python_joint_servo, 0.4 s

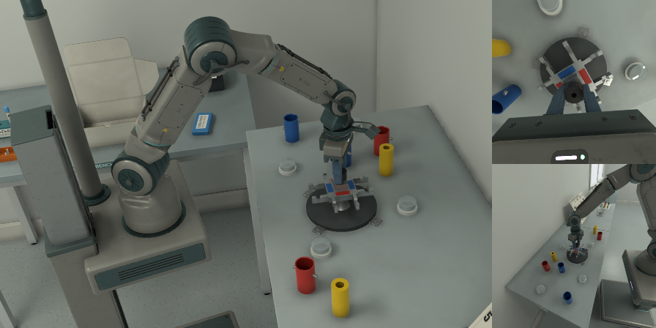R joints 34 30 30 108 -21 47 -134, 533 -90 963, 0 -1 -100, -62 -79 1, 30. Torso joints 535. Base. Camera 31 -1281 1976, 17 78 -60, 95 -29 -11
arm.servo_j([0.595, 0.525, 0.529, 1.885, -0.372, 0.825, -2.346])
arm.gripper.move(0.030)
torso.move(0.535)
base.move(0.000, 0.000, 0.000)

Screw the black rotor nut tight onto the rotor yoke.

arm.servo_j([0.526, 0.512, 0.442, 1.878, -0.311, 0.820, -2.045])
arm.gripper.move(0.001)
